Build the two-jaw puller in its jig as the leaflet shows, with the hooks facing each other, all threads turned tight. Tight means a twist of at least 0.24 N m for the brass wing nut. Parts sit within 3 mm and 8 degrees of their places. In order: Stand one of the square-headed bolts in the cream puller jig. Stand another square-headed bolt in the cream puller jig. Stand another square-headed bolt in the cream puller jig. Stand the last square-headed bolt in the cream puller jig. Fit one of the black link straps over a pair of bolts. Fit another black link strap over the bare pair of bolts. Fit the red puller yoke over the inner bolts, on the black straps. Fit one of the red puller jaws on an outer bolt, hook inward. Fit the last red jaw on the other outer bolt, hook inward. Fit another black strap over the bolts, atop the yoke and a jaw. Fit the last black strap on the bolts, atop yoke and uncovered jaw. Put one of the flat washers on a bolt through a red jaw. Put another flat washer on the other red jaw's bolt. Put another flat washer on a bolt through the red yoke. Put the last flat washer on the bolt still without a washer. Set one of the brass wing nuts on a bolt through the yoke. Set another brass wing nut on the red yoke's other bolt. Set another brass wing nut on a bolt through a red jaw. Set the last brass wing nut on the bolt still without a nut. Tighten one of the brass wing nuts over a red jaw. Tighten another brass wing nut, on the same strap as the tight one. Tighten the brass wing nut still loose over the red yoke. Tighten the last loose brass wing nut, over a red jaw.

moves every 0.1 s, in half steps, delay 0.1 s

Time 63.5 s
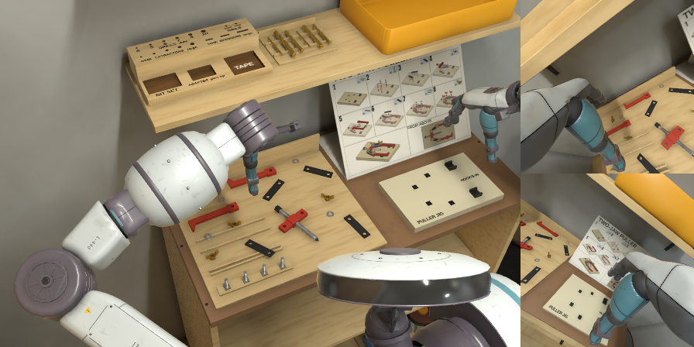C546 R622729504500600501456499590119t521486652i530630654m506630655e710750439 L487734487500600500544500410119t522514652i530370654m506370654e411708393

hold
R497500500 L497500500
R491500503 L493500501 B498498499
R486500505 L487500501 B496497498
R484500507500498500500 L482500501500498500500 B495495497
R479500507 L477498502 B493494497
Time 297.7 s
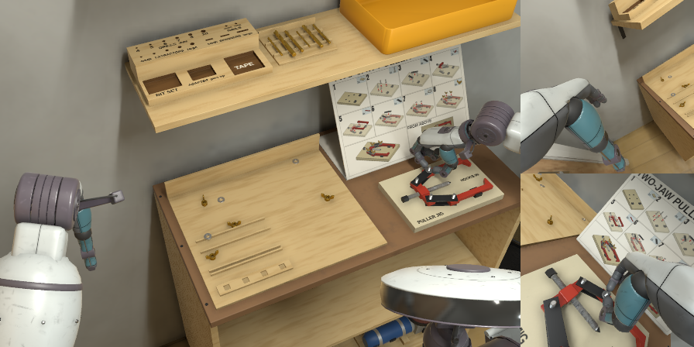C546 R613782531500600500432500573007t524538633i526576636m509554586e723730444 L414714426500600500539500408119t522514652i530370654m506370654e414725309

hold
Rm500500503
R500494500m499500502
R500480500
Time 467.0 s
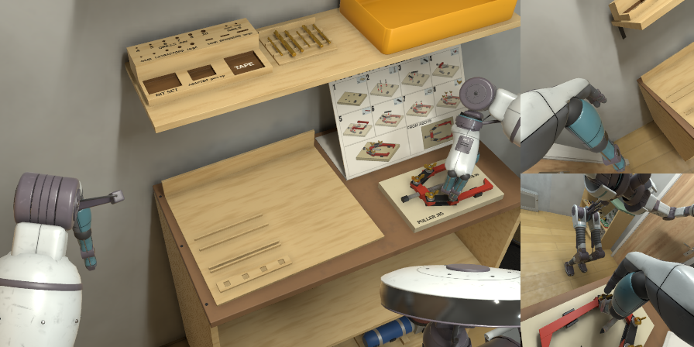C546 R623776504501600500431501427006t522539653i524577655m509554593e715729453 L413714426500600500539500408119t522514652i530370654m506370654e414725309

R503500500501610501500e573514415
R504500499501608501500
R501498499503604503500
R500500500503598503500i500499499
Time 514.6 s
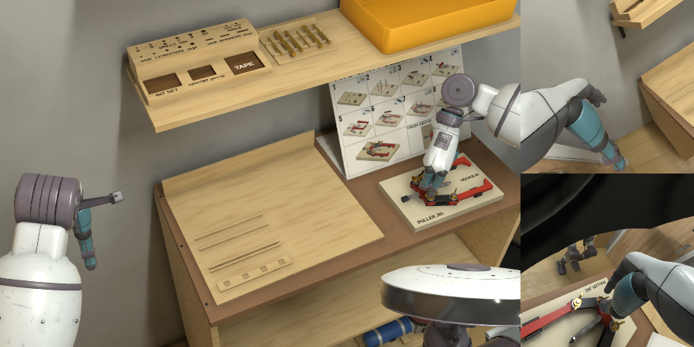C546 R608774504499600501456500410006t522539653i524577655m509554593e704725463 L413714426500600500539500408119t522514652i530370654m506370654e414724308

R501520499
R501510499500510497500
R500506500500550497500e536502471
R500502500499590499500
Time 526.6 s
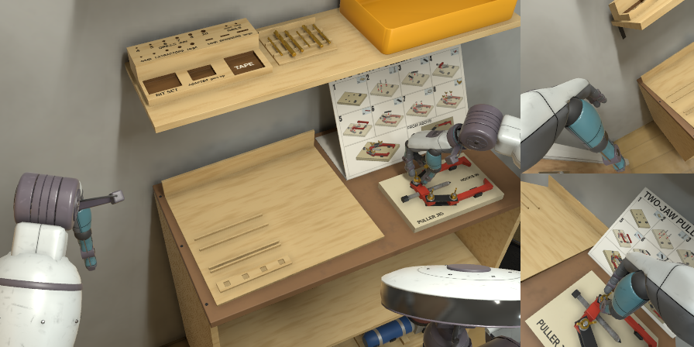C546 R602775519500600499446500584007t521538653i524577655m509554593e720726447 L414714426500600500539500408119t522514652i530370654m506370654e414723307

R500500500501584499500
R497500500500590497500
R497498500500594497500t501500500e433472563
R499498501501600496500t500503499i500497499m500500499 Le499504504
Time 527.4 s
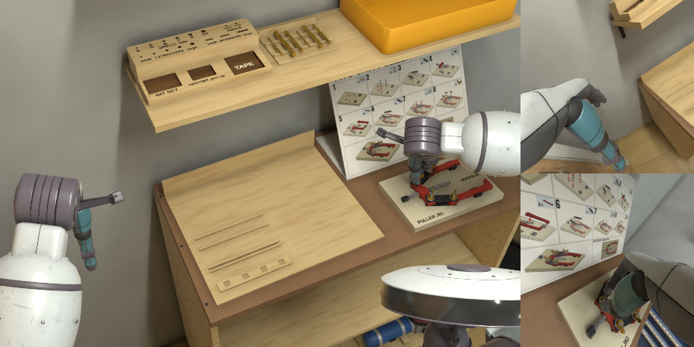C546 R602775519498600501575501566000t521544652i525570653m509554588e694717469 L413714426500600500539500408119t522514652i530370654m506370654e414724308

R500498500t501501500i500500501m500500496
Rt501500500i499503501m500500496
Rt501499500m500500497
R500498500499492499500t501499501i500503501m500501499
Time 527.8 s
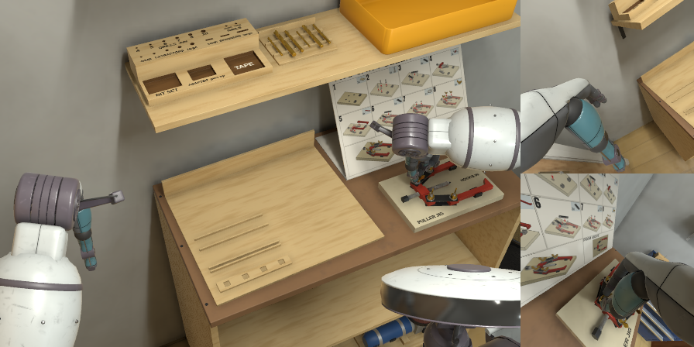C546 R602775519500600501577500564000t521543652i524571653m509554584e691716470 L414714426500600500539500408119t522514652i530370654m506370654e414724308

R500494500499478499500m500500502
R500486500500466500500t501499501i500502501m500500504
R503478500500462500500t500497501i499504501e533494476
R503480500500448503500t500497500m500500503e549496464
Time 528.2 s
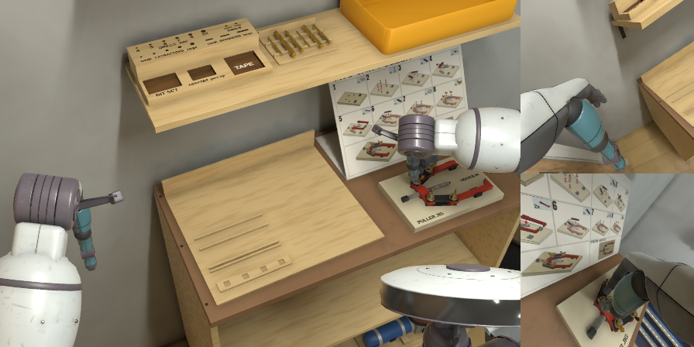C546 R602772519501600500561500579003t521541653i524574655m509554587e696716467 L414714426500600500539500408119t522514652i530370654m506370654e414724308

R500490500500420503500m500500503
R501498499500402503500
R503500500500400503500m500500503
R503500500500404503500m500500503e573530435
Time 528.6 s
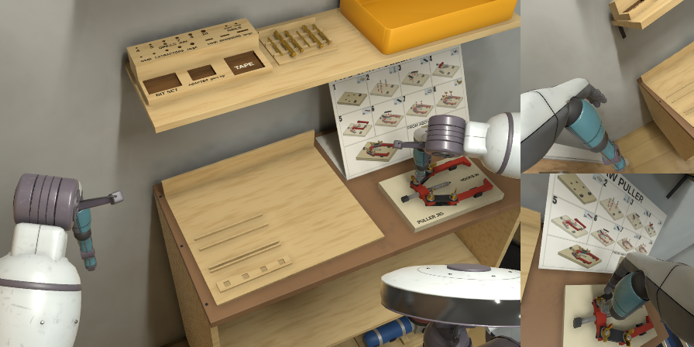C546 R602771519502600500491500600006t521539653i524577655m509554591e711721455 L414714426500600500539500408119t522514652i530370654m506370654e414724308

R501502501499410504500
R501500501500416506500
R503500500500420506500
R503500500499424504500
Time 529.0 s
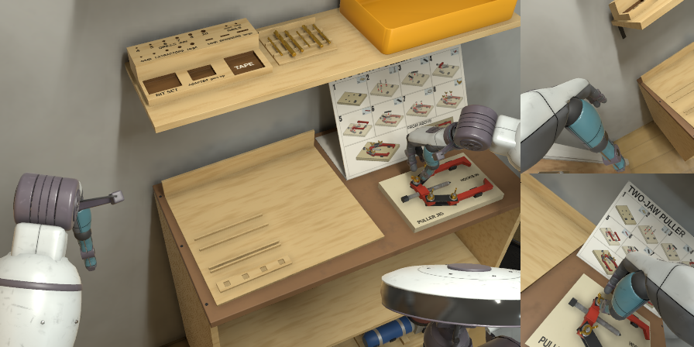C546 R602770519501600501434500575006t521539653i524577655m509554592e720726447 L414714426500600500539500408119t522514652i530370654m506370654e414723308

R501500501497424503500e503502494
R500502503497424503500
R500500503497426503500
R499500501497426503500
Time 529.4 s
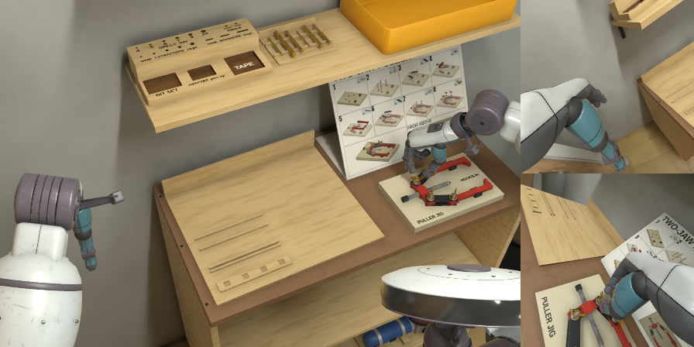C546 R602770519501600501406501535006t521539653i524577655m509554592e719726448 L414714426500600500539500408119t522514652i530370654m506370654e414724308

R500502500497420503500
R500502500496414501500e451496547
R499502501497408500500
R497500500497400500500e425488570
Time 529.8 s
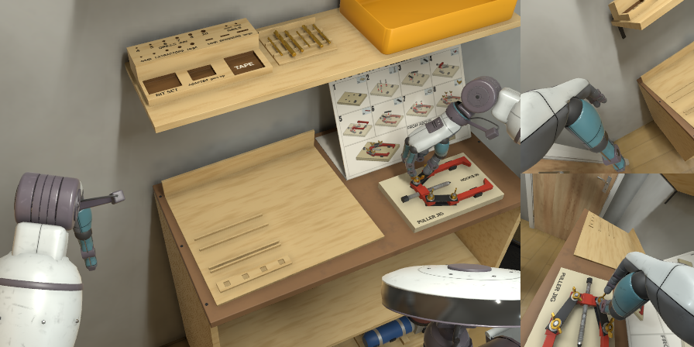C546 R603771519499600502407500464006t521539653i524577655m509554592e711726457 L414714426500600500539500408119t522514652i530370654m506370654e414724308

R497502500496394499500
R497498500497390497500
R497504500497404497500e411492561
R497516500497444497500
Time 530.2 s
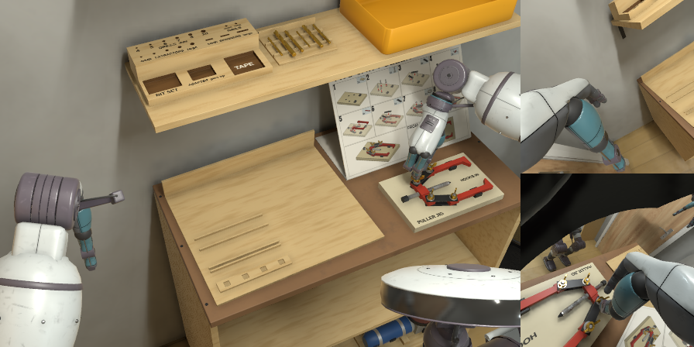C546 R602771519498600501453500412006t521539653i523577655m509554592e693725470 L414714426500600500539500408119t522514652i530370654m506370654e414723308

R499524499
R503522497
R501510499500512497500
R500502500500552497500
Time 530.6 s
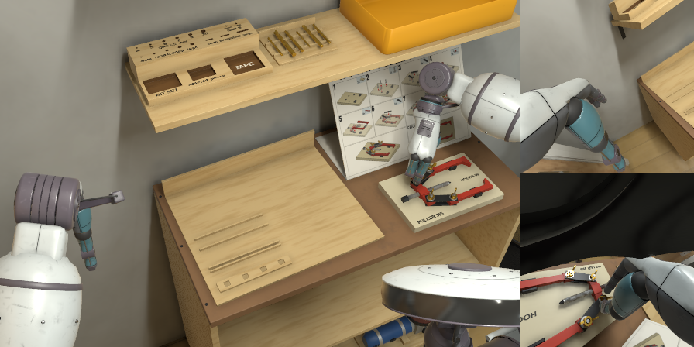C546 R602775519500600500453500412006t521539653i523577655m509554592e692726471 L414714426500600500539500408119t522514652i530370654m506370654e414723308

R500500500499588499500e573504452 Le500500500
R503498500501604501500
R504498499501606501500e589502431
R501498499503600503500
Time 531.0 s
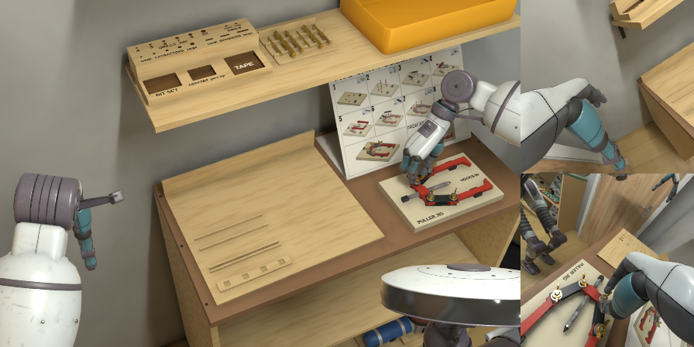C546 R602775519502600500407502463007t521539653i523577655m509554592e707727460 L414714426500600500539500408119t522514652i530370654m506370654e414724308

R500498500503594503500
R500498500501588504500e553500443
R501498499503580503500i500500499
R501498499503576503500
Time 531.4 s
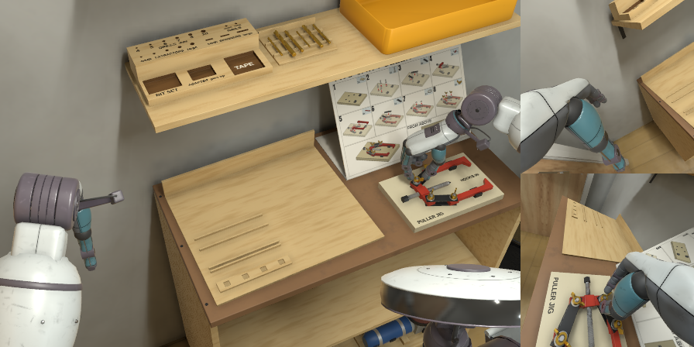C546 R602775519501600499406501534007t521538653i524578655m509554592e718726449 L414714426500600500539500408119t522514652i530370654m506370654e414723308

R500500500503576503500t501501500
R500498500503574500500
R500498500503574500500i500499500
R499500499503576500500t502502500
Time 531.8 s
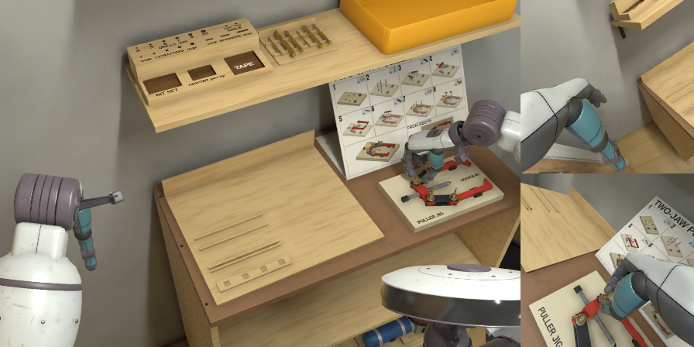C546 R602775519500600499438501578007t521538653i524578655m509554592e721727446 L414714426500600500539500408119t522514652i530370654m506370654e414723308

R499500499501578499500
R499498501501582499500
R499500501503588497500e455476546
R499500501503594497500
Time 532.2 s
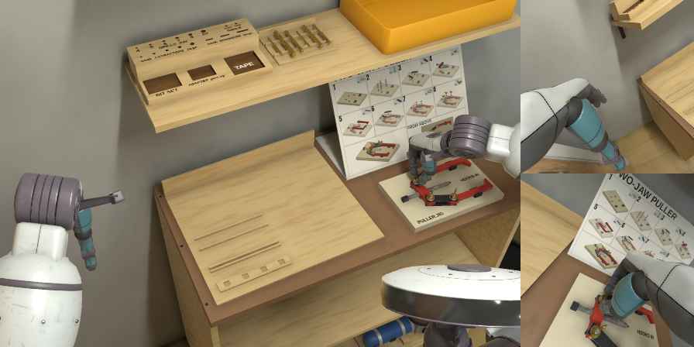C546 R602775519499600499487501599007t522539653i524577655m509554592e715725452 L414714426500600500539500408119t522514652i530370654m506370654e414723308

R497498500501600496500e418466571
R497500500500604494500
R499498501500606494500e398470573
R499500501500594494500e407466559
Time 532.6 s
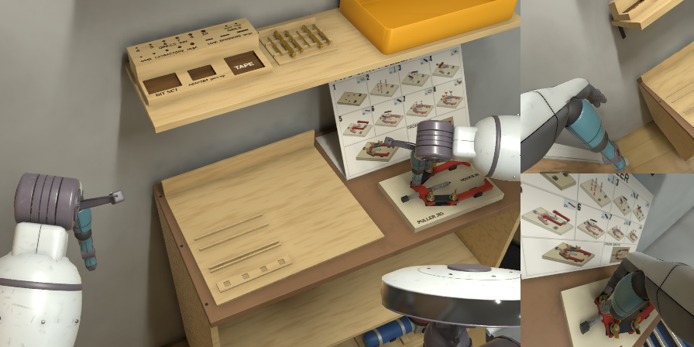C546 R602775519498600500565501576007t521539653i524577655m509554592e698719466 L414714426500600500539500408119t522514652i530370654m506370654e414723308

R499498501500556494500
hold
hold
hold
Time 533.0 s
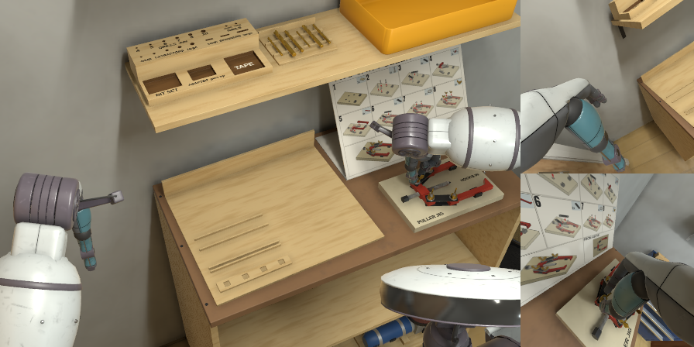C546 R602775519500600500576500565006t521539653i524577655m509554592e691716470 L414714426500600500539500408119t522514652i530370654m506370654e414723308

hold
R499494501500484500500
R500490500500468500500e527498482
R501482499500462500500e536496477
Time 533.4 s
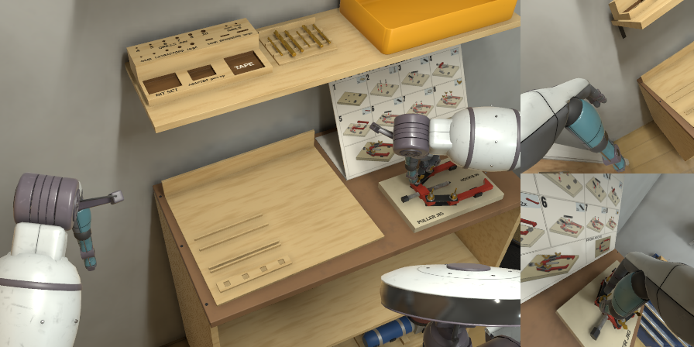C546 R602773519501600500566500575006t522539653i524577655m509554592e694716468 L414714426500600500539500408119t522514652i530370654m506370654e414723308

R501478499500456503500e543498470
R500484500500432503500t499500500e564510454
R501496501499408501500t499499500e583524439
R503500500500400503500
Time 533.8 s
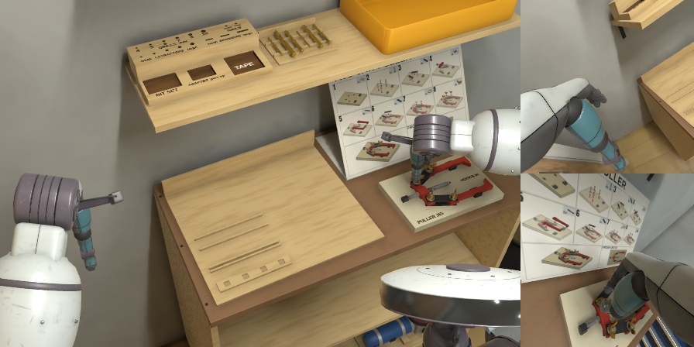C546 R602771519502600499516501599006t522540653i524577655m509554592e706717460 L414714426500600500539500408119t522514652i530370654m506370654e414723308

R504500499501402504500
R503500500501408504500
R501500501499414504500e547520451
R501502501499418504500
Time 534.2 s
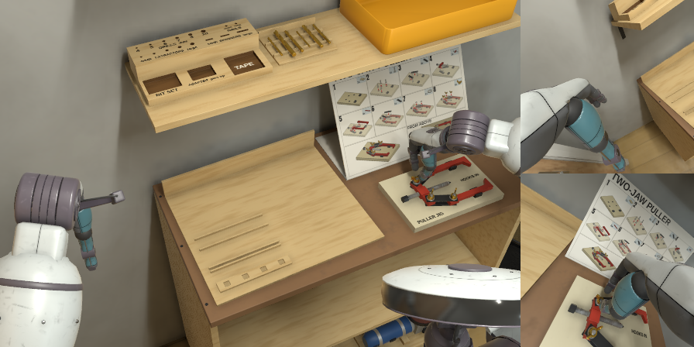C546 R602771519502600500451501587006t522539653i524577655m509554592e718724449 L414714426500600500539500408119t522514652i530370654m506370654e414723308

R501500501499422504500
R501500501499424504500
R501500501499424504500
R500502500497426503500
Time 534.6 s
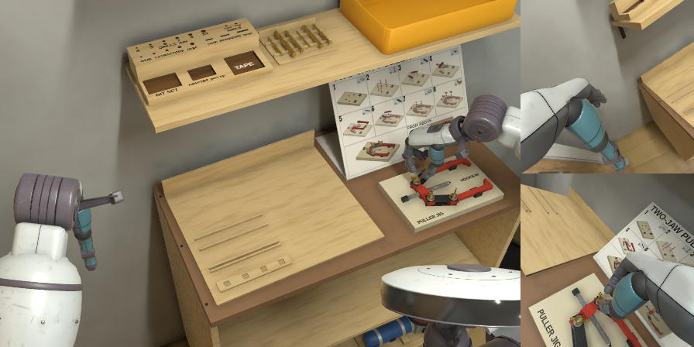C546 R602771519501600501412500547006t522539653i524577655m509554592e721726446 L414714426500600500539500408119t522514652i530370654m506370654e414723308

R500502500497426503500e478494521
R499500501497422503500
R499500501496416501500
R499502501496412499500
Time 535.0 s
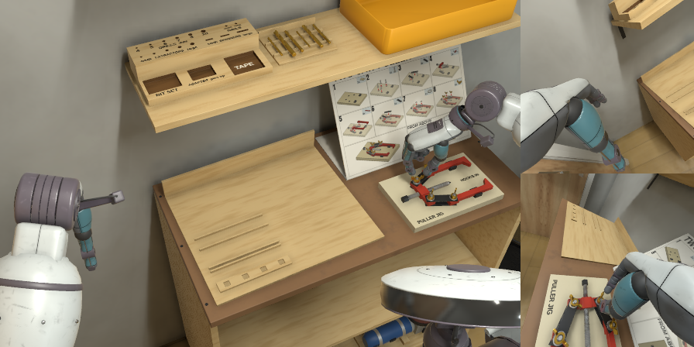C546 R602771519500600501401500489006t522539653i524577655m509554592e715726453 L414714426500600500539500408119t522514652i530370654m506370654e414724308

R499502501497404500500e431494564
R499500499497396500500
R499500499496390499500e408490572
R497502500497392497500
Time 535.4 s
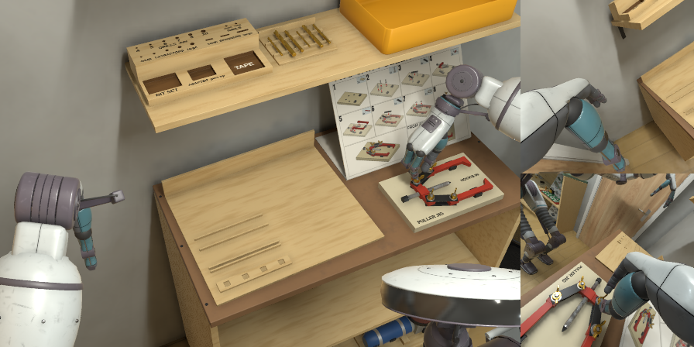C546 R603771519498600501429500429006t522539653i524577655m509554592e699725466 L414714426500600500539500408119t522514652i530370654m506370654e414724308

R496510501497426497500
R497522500
R503524497499494496500
R503514497500502497500
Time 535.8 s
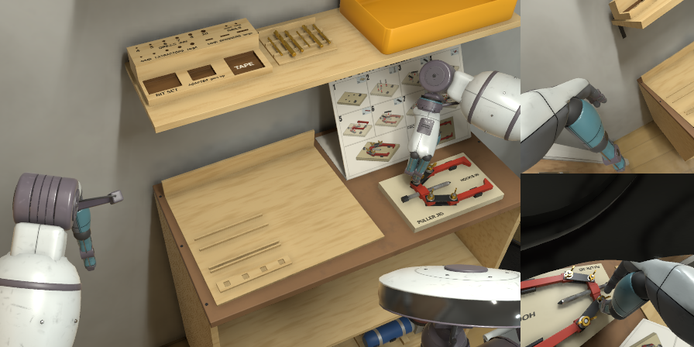C546 R602775519499600500456500410006t522539653i524577655m509554592e691726472 L414714426500600500539500408119t522514652i530370654m506370654e414724308

R500506500500536497500e527500482
R499502501499578499500
R503498500500600500500e584500441
R506500497501606501500
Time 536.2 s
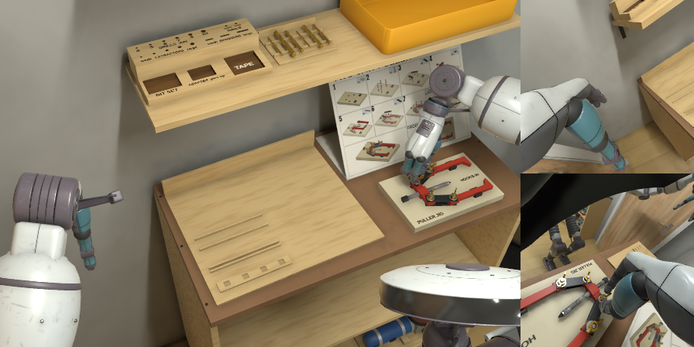C546 R602775519502600500420501440006t521539653i524577655m509554592e701726465 L414714426500600500539500408119t522514652i530370654m506370654e414724308

R501498499503602503500e583504431
R500498500503596503500
R500498500503590503500
R501498499501584504500e547504448
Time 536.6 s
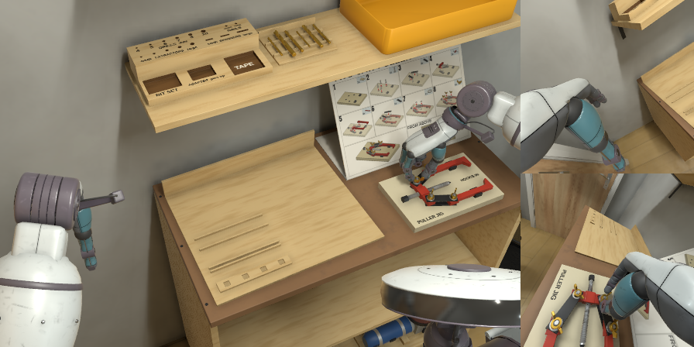C546 R602775519502600499401502515007t521538653i524577655m509554592e716727452 L414714426500600500539500408119t522514652i530370654m506370654e414724308

R500498500503578503500
R500498500503576503500t501501500
R499500499501574501500
R499498499503574500500t502501500i500500501e507492490
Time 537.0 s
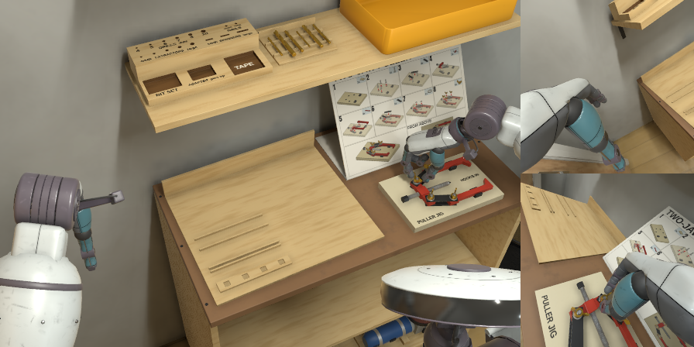C546 R602775519500600499424501565007t521538653i524577655m509554592e721727446 L414714426500600500539500408119t522514652i530370654m506370654e414723308

R500498500503576500500
R500498500503578500500
R500500500501580499500i499499500
R497500500503584497500
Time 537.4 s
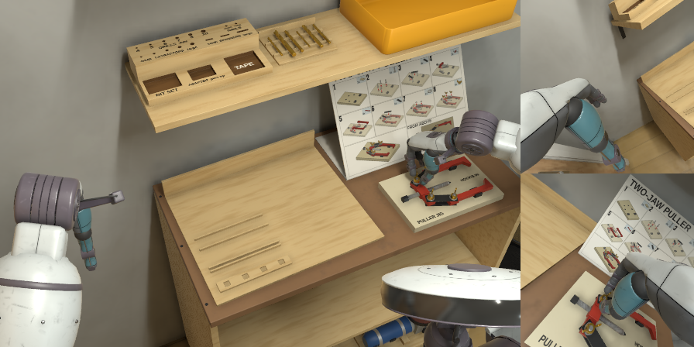C546 R602775519499600499472501596007t522538653i523577656m509554592e719725448 L414714426500600500539500408119t522514652i530370654m506370654e414723308

R497500500503566497500t501502500i499499499
hold
R500500500500508497500i500500499
hold
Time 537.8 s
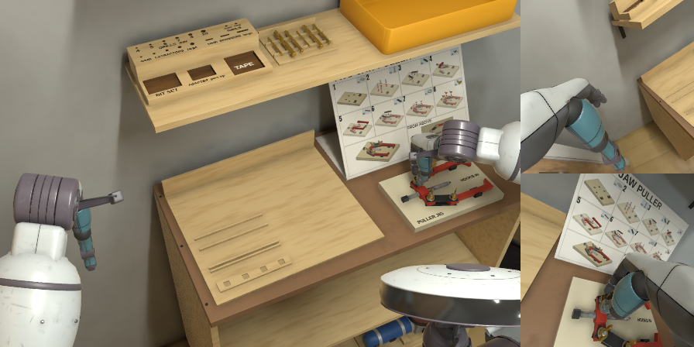C546 R602775519500600500494500600006t521539654i523577655m509554592e714724453 L414714426500600500539500408119t522514652i530370654m506370654e414723308

hold
hold
R500500500500504500500t501502499
R500500500500510500500
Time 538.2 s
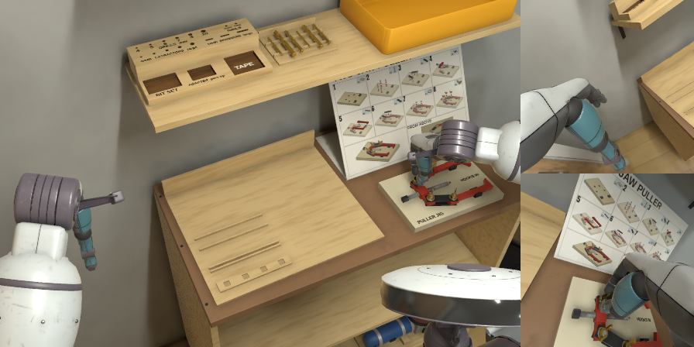C546 R602775519500600500495500600006t521539654i524577655m509554592e714724454 L414714426500600500539500408119t522514652i530370654m506370654e414723308

R499500501500514500500
R499500501500516500500
R499500501500514500500
R497500500500518500500i500501501
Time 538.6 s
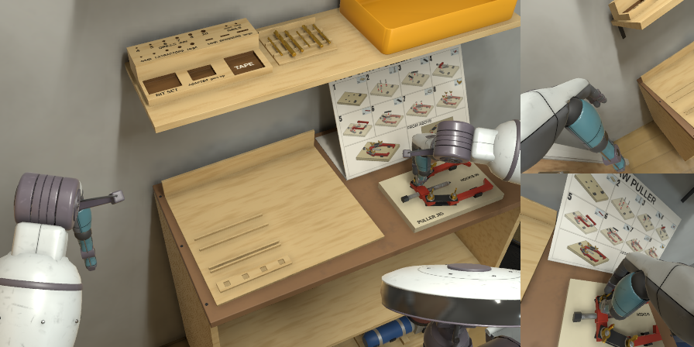C546 R602775519500600500505500600006t521539653i524577655m509554592e711723456 L414714426500600500539500408119t522514652i530370654m506370654e414723308

R500500500500550500500
R500500500500584497500e424476560
R496502501500602497500t501501500i500499500e406470569
R496500501500600497500i500499499e404468562
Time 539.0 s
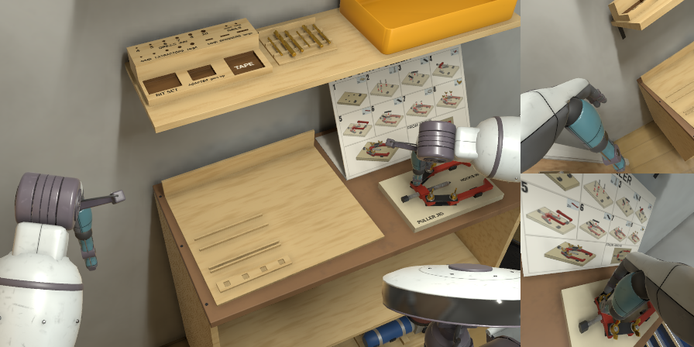C546 R602775519498600500563501578006t521539653i524578656m509554592e699719465 L414714426500600500539500408119t522514652i530370654m506370654e414723307

R499500501499564496500
Rt502501500
R501500499500504497500
hold
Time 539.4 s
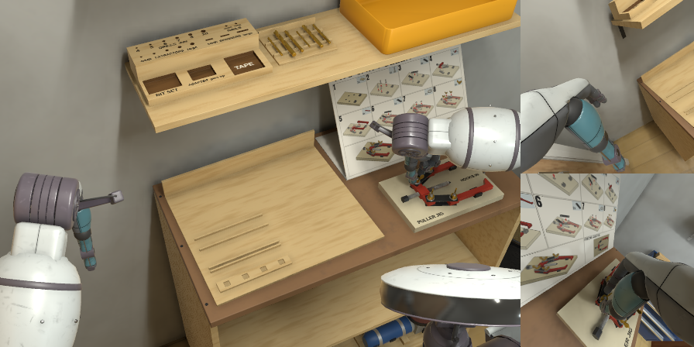C546 R602775519499600500576500564007t521539653i524577655m509554592e691717470 L414714426500600500539500408119t522514652i530370654m506370654e414723307

hold
R499496501499484499500
R500490503499468499500e523492483
R501482501500462500500
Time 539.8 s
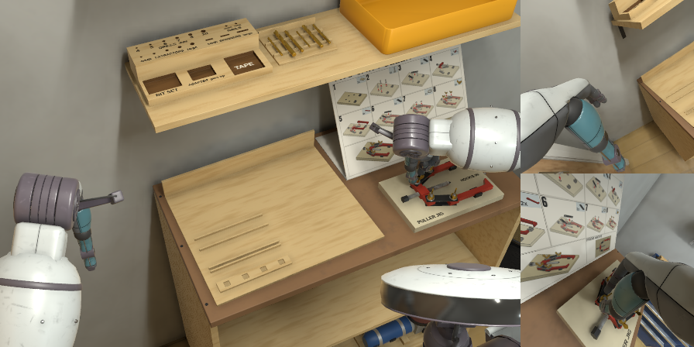C546 R602774519501600500566500575006t522539653i524577655m509554592e693716469 L414714426500600500539500408119t522514652i530370654m506370654e414723307

R503476500501456501500
R500484500500432503500
R501496499499406501500t499499500e584526438
R504500499500398503500
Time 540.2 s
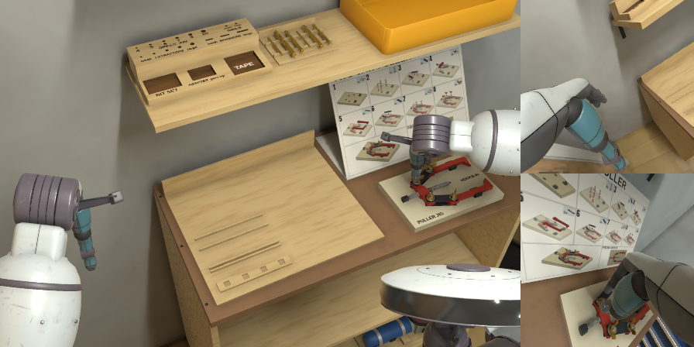C546 R602771519502600499515500599006t522539653i524577655m509554592e706719460 L414714426500600500539500408119t522514652i530370654m506370654e414723308

R503498500500402506500e576530432
R503502500499410504500
R500500500500414506500
R500500500500418506500
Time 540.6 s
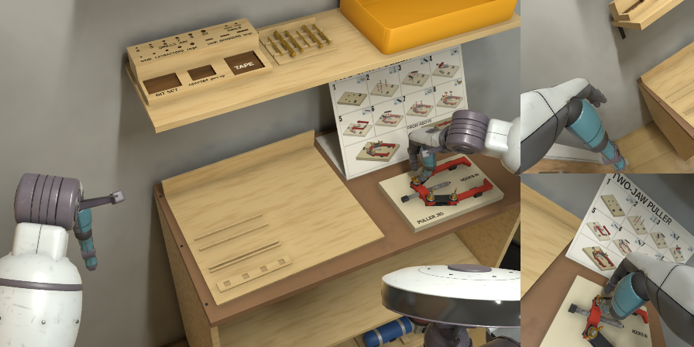C546 R602771519502600500458501591007t522539653i524577655m509554592e718725449 L414714426500600500539500408119t522514652i530370654m506370654e414724308

R501500501499422504500e523510475
R501500501499424504500
R501500501499424504500
R501502501497426503500
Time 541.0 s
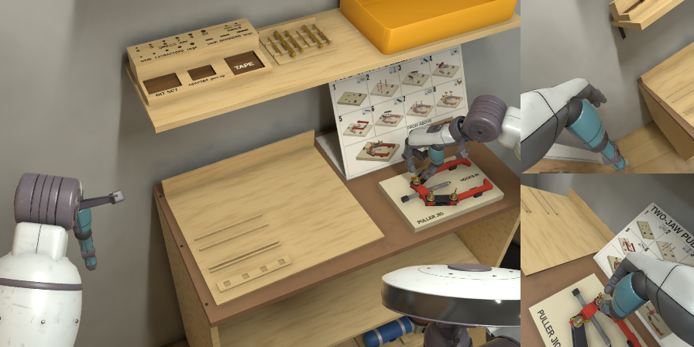C546 R602771519501600501415500553007t522539653i524577655m509554592e721726446 L414714426500600500539500408119t522514652i530370654m506370654e414723308

R500502503497426503500
R499502501496422501500e468496533
R497500500497416500500
R497500500497412500500
